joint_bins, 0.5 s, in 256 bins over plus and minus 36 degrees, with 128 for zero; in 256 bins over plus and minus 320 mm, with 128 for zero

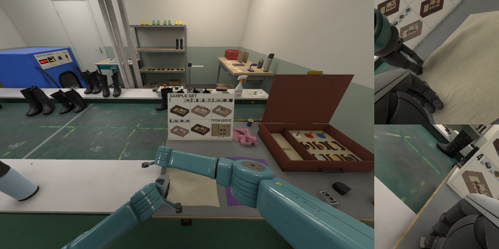R joints 64 -9 -86 59 24 -70 78, 530 97 17, 1 1 -100, 100 0 1, 0, tips 11 52 119, 21 45 121, 2 59 126. L joints 17 23 -50 122 -5 -90 54, 382 94 15, 0 0 -100, -100 0 0, 34, tips 16 -25 123, 21 -71 125, 4 -76 125. Torso joints 381. Base. Head 0 37. Camera 131 0 581, 80 0 -60, 0 -100 0

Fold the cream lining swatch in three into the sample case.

128 128 128 128 128 128 128 0 128 128 128 128 128 128 128 128 128 129 128 129 126 129 130 127 28 128 126 128 128 130 128 128 131 128 128 128 128 128 128 128
